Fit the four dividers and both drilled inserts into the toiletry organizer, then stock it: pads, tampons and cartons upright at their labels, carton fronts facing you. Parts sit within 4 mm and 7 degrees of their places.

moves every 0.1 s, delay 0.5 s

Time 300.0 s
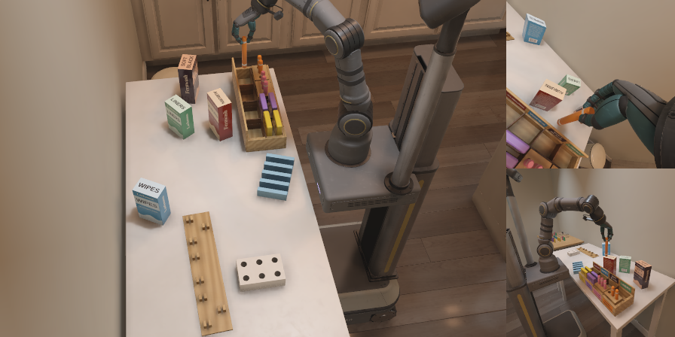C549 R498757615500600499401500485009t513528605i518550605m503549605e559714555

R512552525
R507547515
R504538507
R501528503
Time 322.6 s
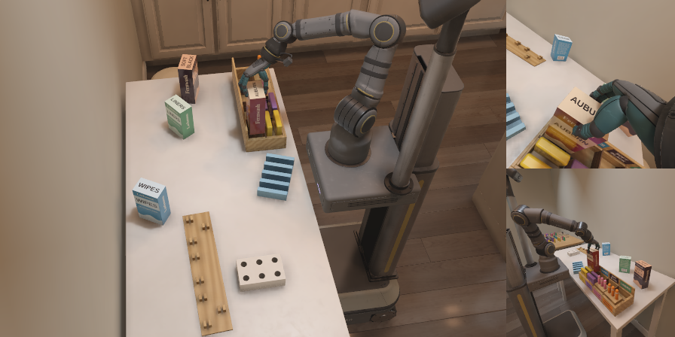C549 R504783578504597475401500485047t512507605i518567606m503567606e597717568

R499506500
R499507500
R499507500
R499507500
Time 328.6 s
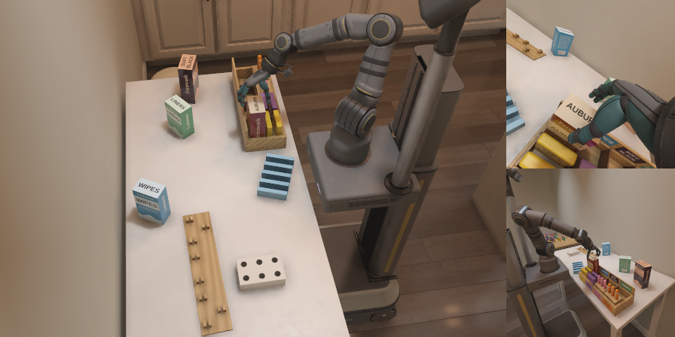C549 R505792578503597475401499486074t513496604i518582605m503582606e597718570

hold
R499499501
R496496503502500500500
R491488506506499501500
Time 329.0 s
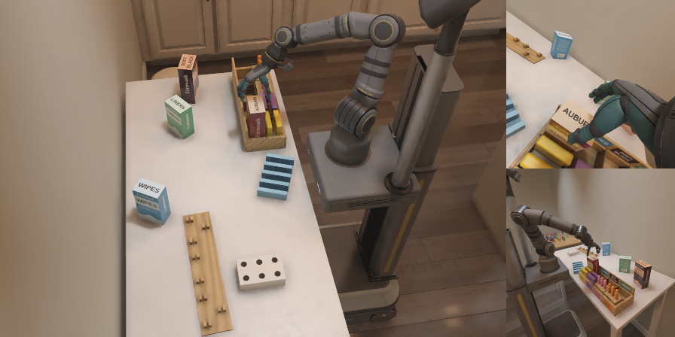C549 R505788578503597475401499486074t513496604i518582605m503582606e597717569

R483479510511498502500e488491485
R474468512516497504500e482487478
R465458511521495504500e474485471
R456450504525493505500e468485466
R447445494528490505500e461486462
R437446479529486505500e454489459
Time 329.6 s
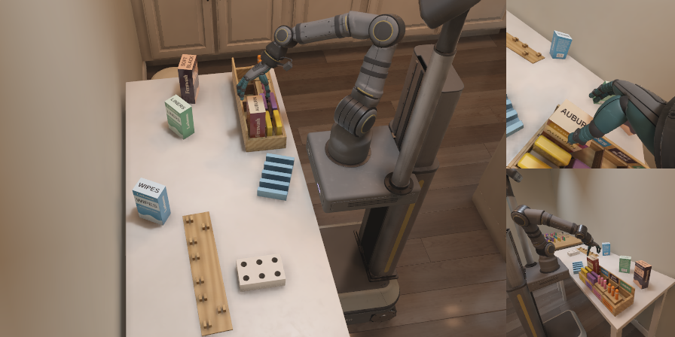C549 R503786579502598478401499485074t513496604i518582605m503582606e596716568

R428451462529482504500
R421463444527478503500
R417478426524475502500e437509459
R417497412520472500500e434517463
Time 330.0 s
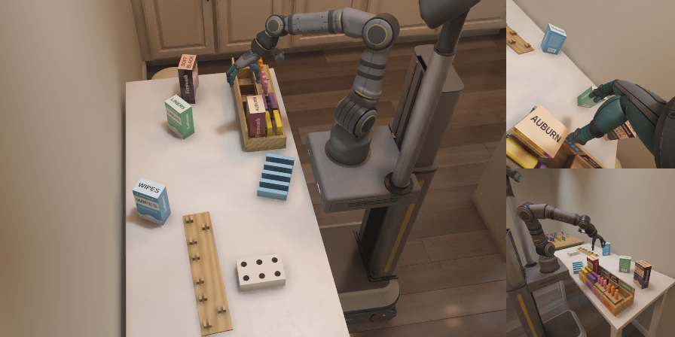C549 R492772583498600501402499479074t513496604i518582605m503582606e586711557

R421518403515471499500e433526470
R428536398510470497500e434533474
R438550398504470496500e437540479
R449557403498472496500e441544485
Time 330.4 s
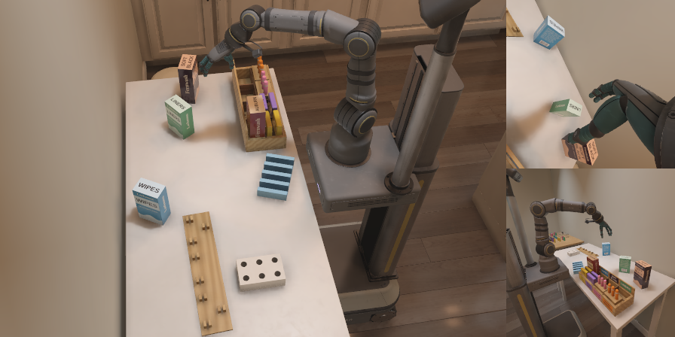C549 R469757572491594532408504460074t513496604i518582605m503582606e567711543

R460561412493475495500e447547490
R470559423490478495500e455548495
R478553435488482496500e461546499
R484545447487485497500e469542502
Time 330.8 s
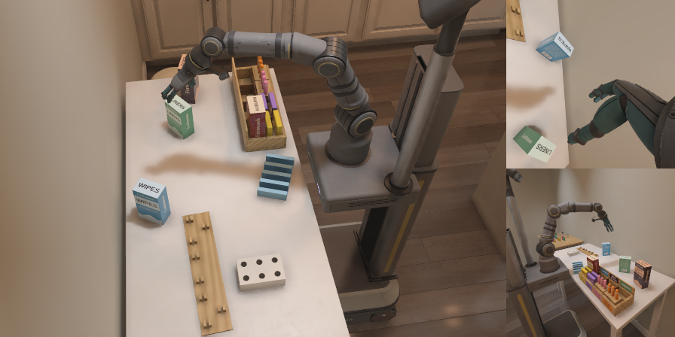C549 R443762541480588543426516435074t513496604i518582605m503582606e545720533

R488536460486489497500
R492528471488492498500
R494521481490495498500
R496513488493497499500
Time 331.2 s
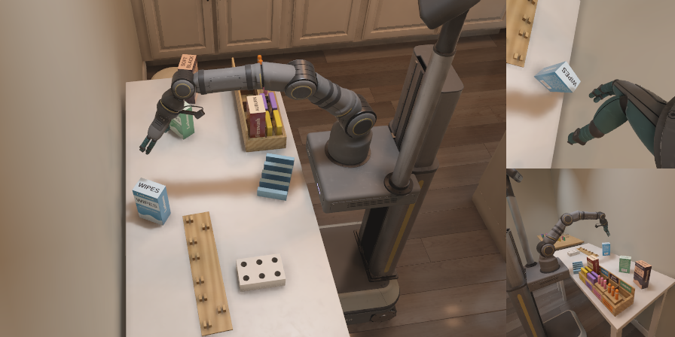C549 R430782511475592531448515416074t513496604i518582605m503582606e529736530

R498507494
hold
hold
hold
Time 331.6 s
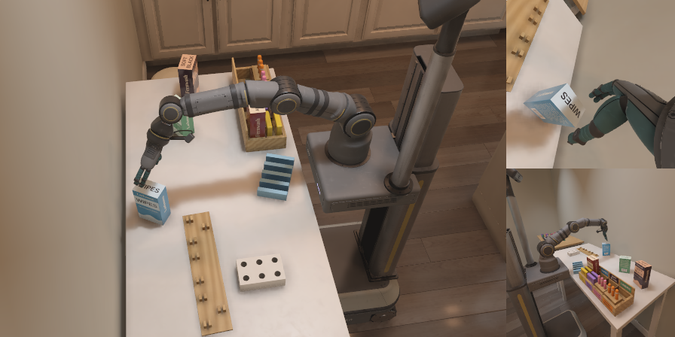C549 R427794497476596515460504409074t513496604i518582605m503582606e522747531

R500499501
hold
hold
R501498502
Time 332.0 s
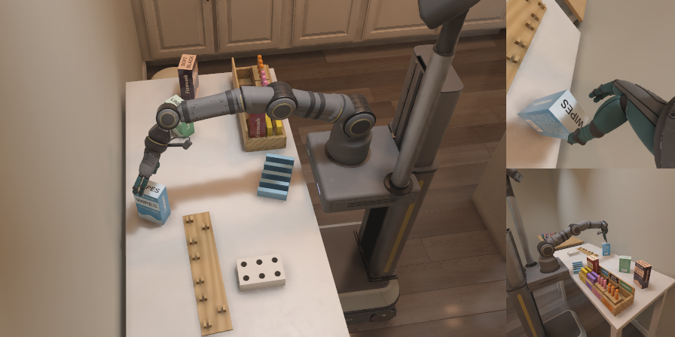C549 R426797494476597510461500408074t513496604i518582605m503582606e521750531

hold
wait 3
R500501500
R500504500
R500506500
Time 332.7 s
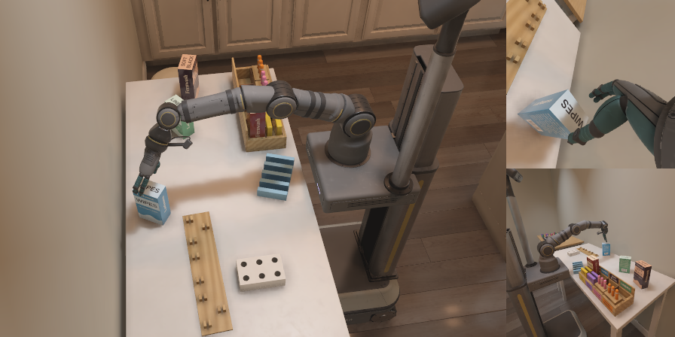C549 R426796495476597510461500408074t513496604i518582605m503582606e521749531

R501507501
R501507501
R501507501
R501507500500499500500
R500507500
R500507500
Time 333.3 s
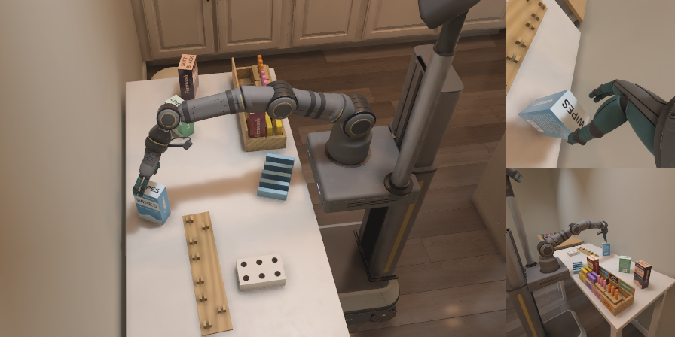C549 R426798495476597510461500408074t513496604i518582605m503582606e521749531

R500507501
R500507501
R500507501
R500507501
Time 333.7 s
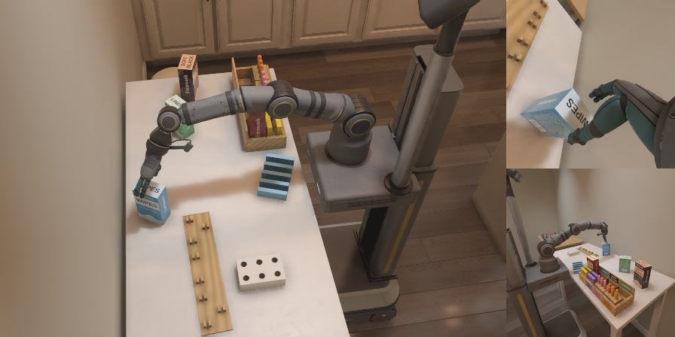C549 R426800495476597510462500408074t513496604i518582605m503582606e521749531

R500507501
R500507501
R500507500
R500507500
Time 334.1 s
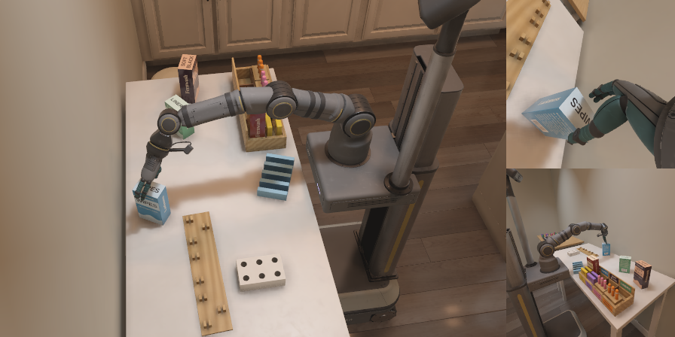C549 R426802495476597510462500407074t513496604i518582605m503582606e521750532

R500507500
R500506501
R500504501
hold
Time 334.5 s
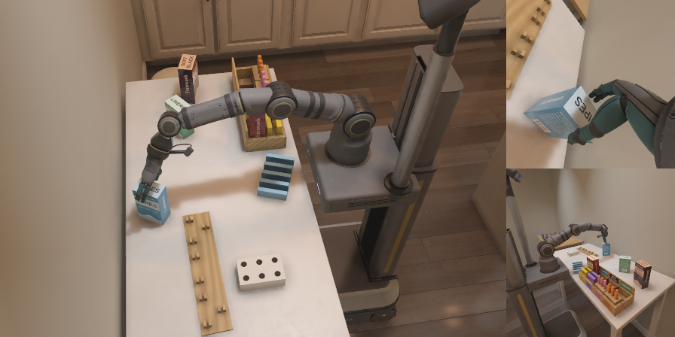C549 R426805495476597510462500407074t513496604i518582605m503582606e521750532

hold
hold
Rt500505500i500496500m500496500
Rt500506500
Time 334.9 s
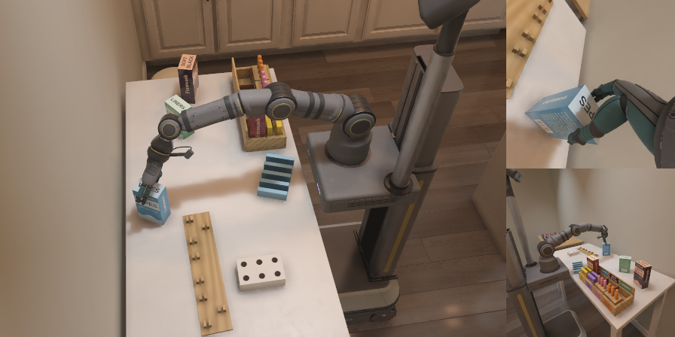C549 R426807495476597510462500407074t513496604i518582605m503582606e520751532

Ri500496500m500496500
Rt499506500i500496500m500495500
Rt499506500i500496500m500495500
Rt500506500i500496500m500495500
Rt500505500i500496500m500495500
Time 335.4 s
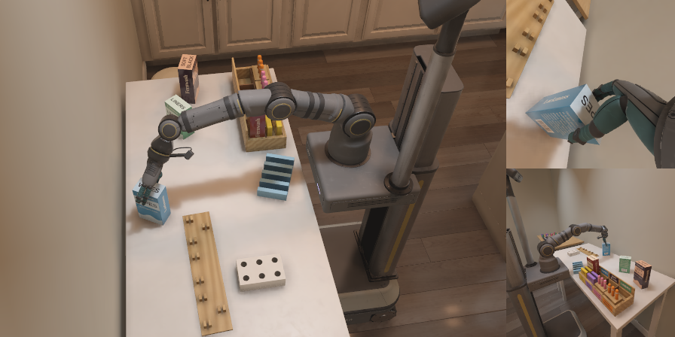C549 R426808495476597510462500407067t513500604i518579606m503580606e520751532

Rt500505500i500496500m500495500
Rt500505500i500496500m500495500
Rt500499500i500496500m500498500
Rt500499500i500496500m500500499
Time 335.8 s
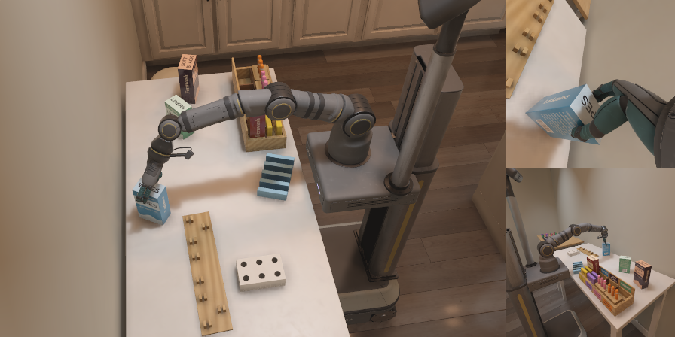C549 R426808495476597510462500407056t513506604i518575606m503574606e520751532

Rt500503500i500499500m500499500
Rt500509500i500498500m500498500
Rt501514499i500496499m500496499
Ri500494499m500496499
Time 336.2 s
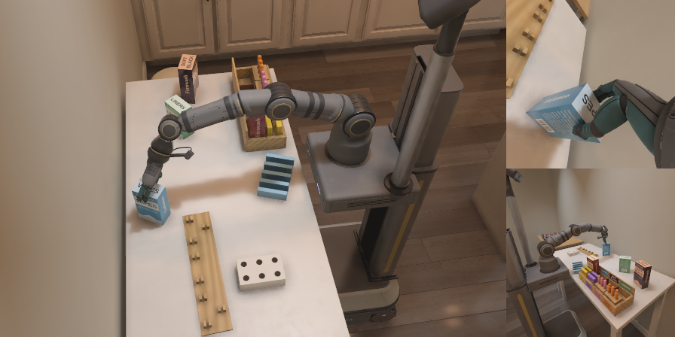C549 R426808495476597510462500407050t513508604i518571606m503570606e520751532

Ri500493500m500495499
hold
Rt500511499
Rm500495499
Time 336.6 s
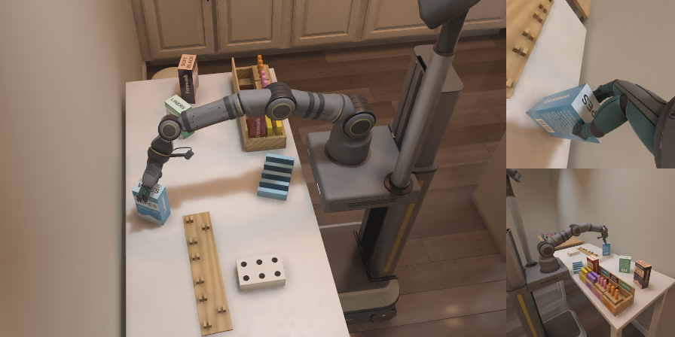C549 R426808495476597510462500407049t513509605i518570606m503570606e520751532

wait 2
R501492501
R501484501
R505477504500497500500
R510476509500492500500
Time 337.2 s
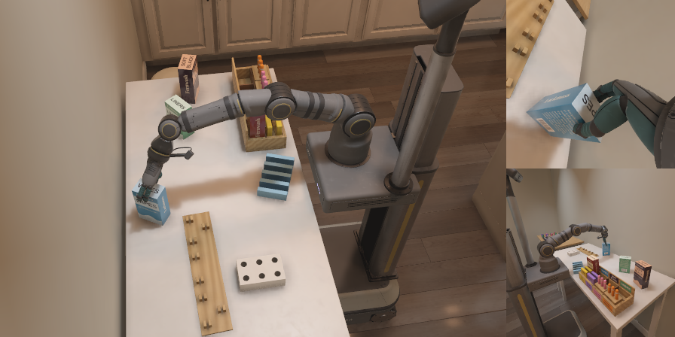C549 R426808495476597510462500407047t513510605i518569606m503570605e520751532

R518477517500486500500
R525480524499481500500
R531483528499478500500
R533485529500476500500
R533487530500476499500
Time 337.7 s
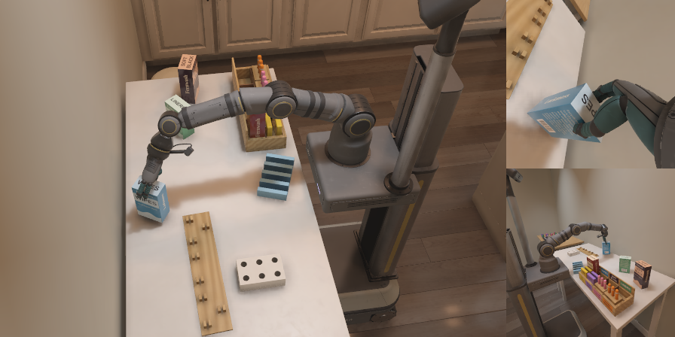C549 R427802495476597509465500406047t513510605i518569606m503570605e521748533

R533488530500475499500
R533488530500476499500
R533489529500475499500
R533489529500476499500
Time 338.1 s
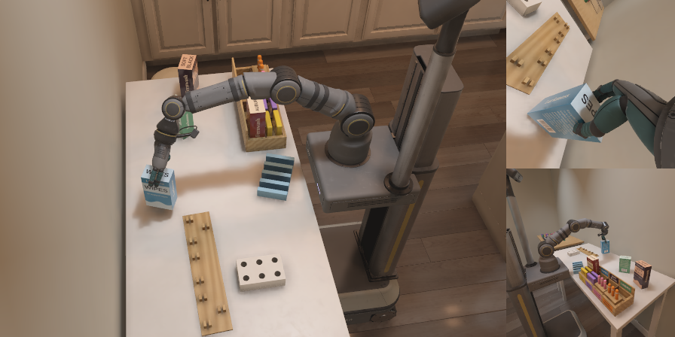C549 R436796503474596503487499401047t513510605i518569606m503570605e525739540

R532490529500475499500
R532490530500476499500
R532491530500476499500
R531492529500476499500
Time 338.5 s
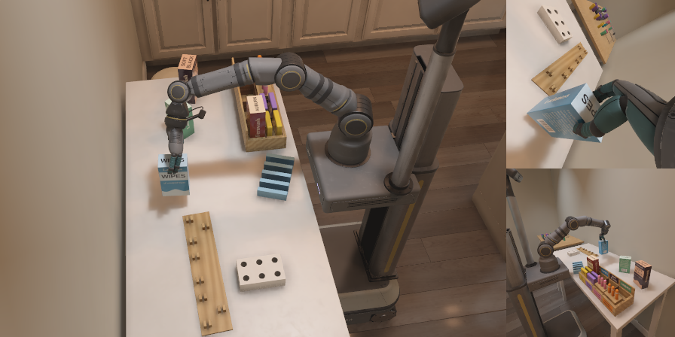C549 R447793513474597496514500401047t513510605i518569606m503570605e529734547

R530495528500477499500
R524499523500481499500
R518504517500487500500
R511505509500492500500
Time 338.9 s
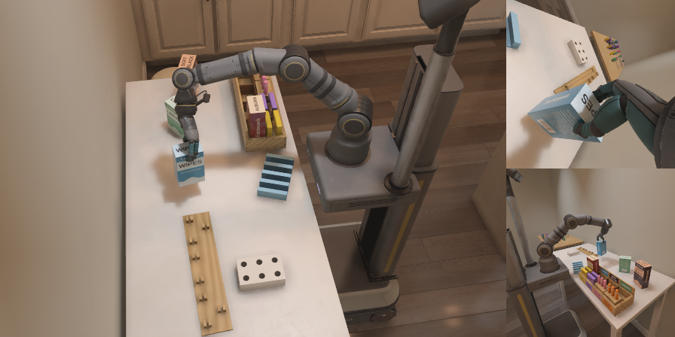C549 R457789522476597489540499408047t513510605i518569606m503570605e532732552

hold
hold
hold
hold
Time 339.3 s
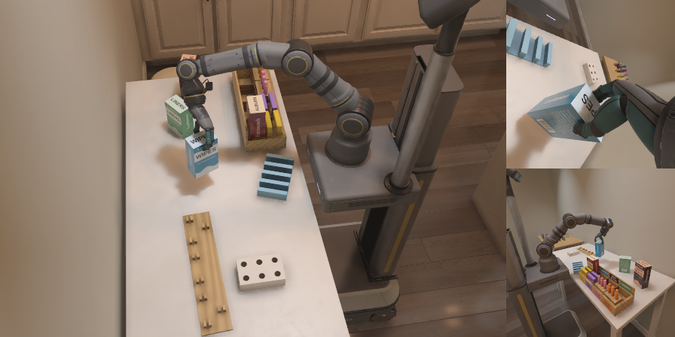C549 R466789529480597484560499420047t513510605i518569606m503570605e534730554

hold
hold
hold
R500500500
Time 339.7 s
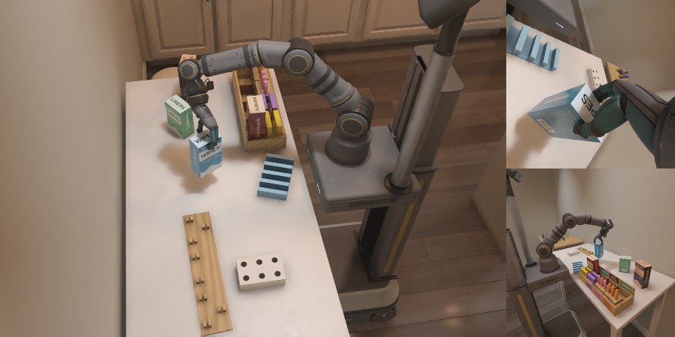C549 R467790530480597483562499422047t513510605i518569606m503570605e534730555

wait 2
B500497500
B500488500
B501472500
B501456500
B502445500
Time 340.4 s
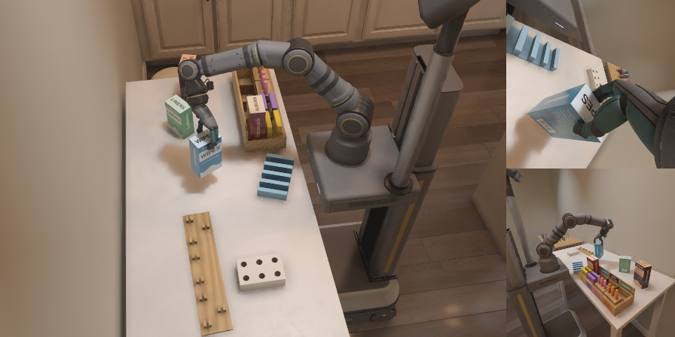C549 R467790530480597483562499422047t513510605i518569606m503570605e534730555

B501441500
B502444500
R500499499 B501453499
B501467499
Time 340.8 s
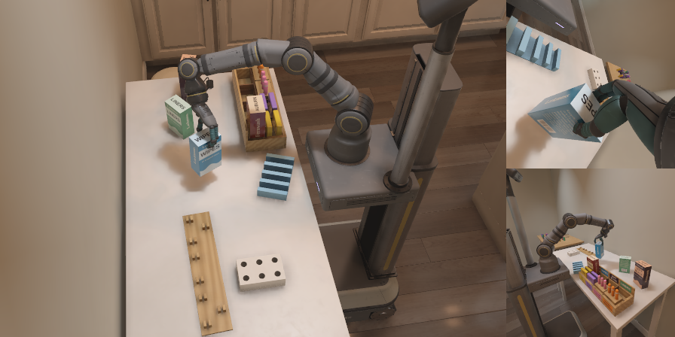C549 R466790536480597484562500422047t513510605i518569606m503570605e533730564

B500484500
hold
hold
hold
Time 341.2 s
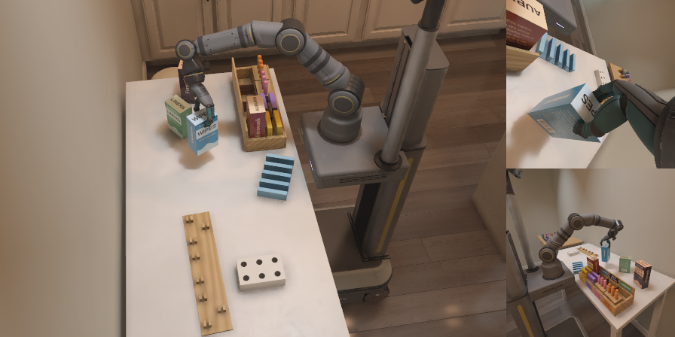C549 R462790560480597483562499422047t513510605i518569606m503570605e529730586

hold
hold
hold
hold
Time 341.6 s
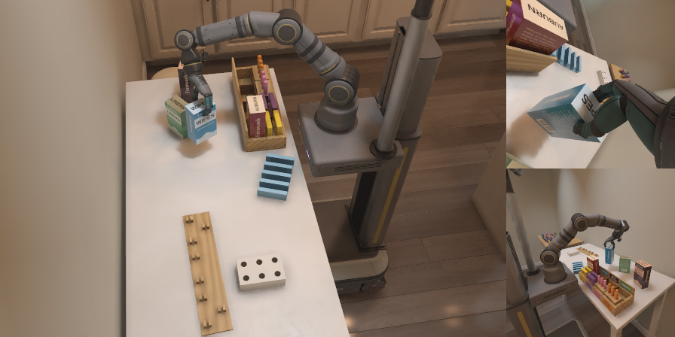C549 R461790566480597483562499422047t513510605i518569606m503570605e528730590

R502499498
R504501494500501500500
R507511489500502500500
R509523486500503500500
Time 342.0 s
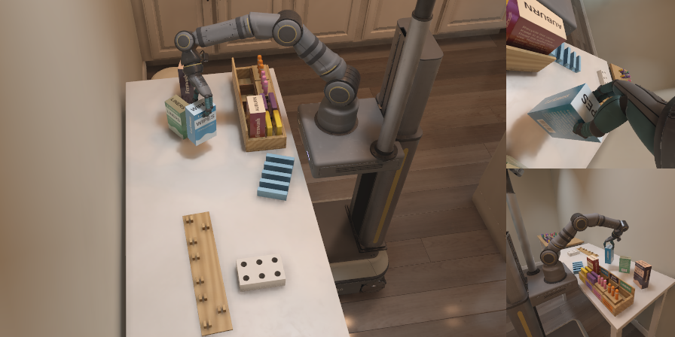C549 R461790566480597483562499422047t513510605i518569606m503570605e528730590

R510532486499503500500
R509533488499503500500
R506529492
R503522496
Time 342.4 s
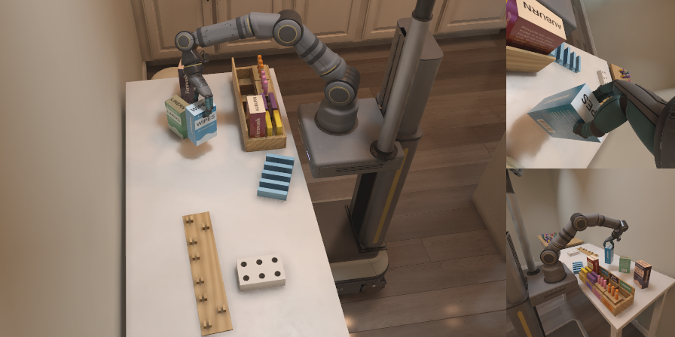C549 R462790564480597483562499421047t513510605i518569606m503570605e529729589

R501513498
hold
hold
hold
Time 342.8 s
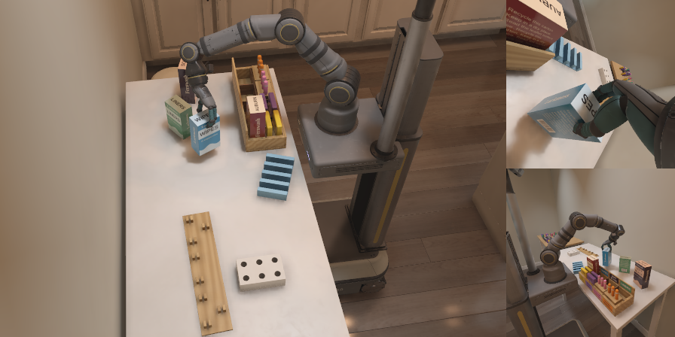C549 R464799560480596483559499420047t513510605i518569606m503570605e530728589

hold
R500501501
R500502501501500499500
R500504501
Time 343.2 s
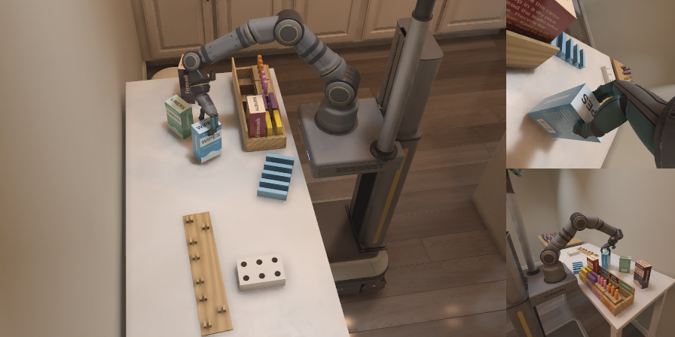C549 R465805559480596483559498419047t513510605i518569606m503570605e529729589

R500504500501501498500
R500504500501501499500
R500504500
R500504500
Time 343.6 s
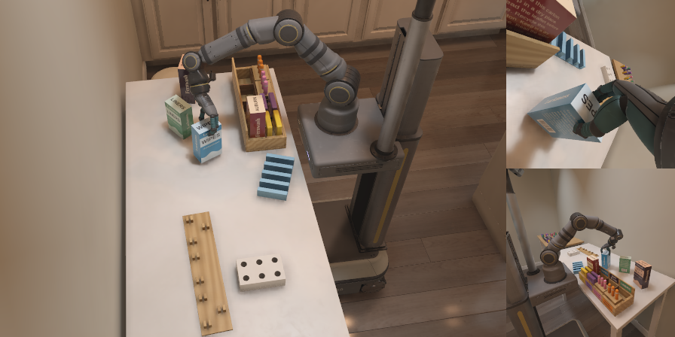C549 R465805559480596483559498419047t513510605i518569606m503570605e529729589

R500503500
R500502500
hold
hold
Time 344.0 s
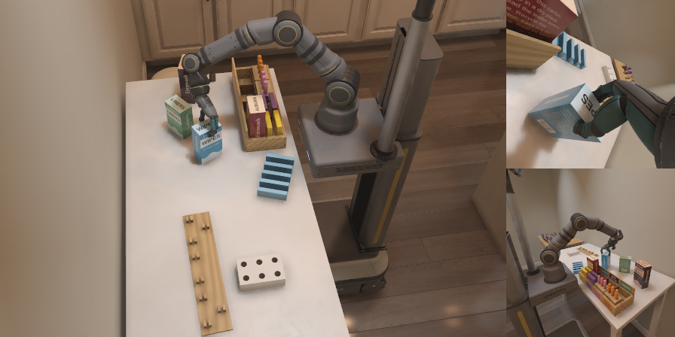C549 R465806559481597485558499419047t513510605i518569606m503570605e528730589

Rt500506500i499497500m500498500
Rt501500500i500500501m500499500
Rt500499500i500501500m500501500
Rt500499500i501502500m500502500
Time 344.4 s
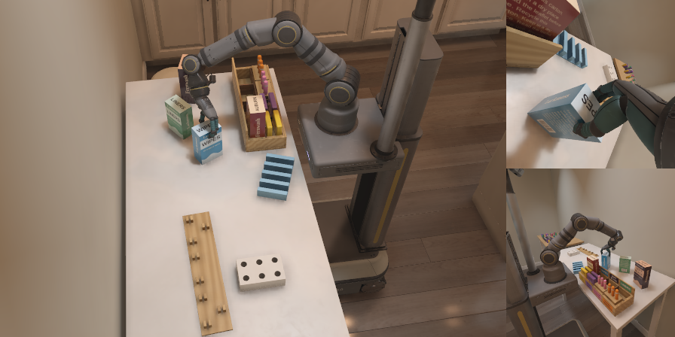C549 R465808559481597485558499418047t513510605i518569606m503570605e528730589

Rt500498500i500502500m500503500
Rt500498500i500503500m500503500
Rt500491500i500508500m500508500
Rt500489500i500510499m500510500
